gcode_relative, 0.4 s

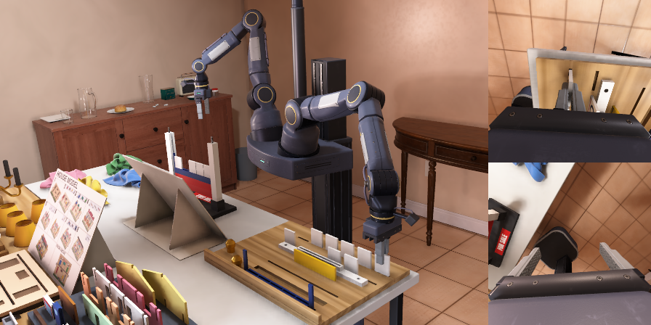R 269 -410 298, 0 0 -100, -52 -85 0, 110. L 121 762 62, 0 0 -100, 95 30 0, 5. Base. Camera 865 1778 737, -32 -90 -29, -93 35 -7

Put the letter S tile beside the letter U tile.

T2 G91 G1 X4.3 Y-7.7 Z56.9 A0.0 B0.0 C0.0 S0.0
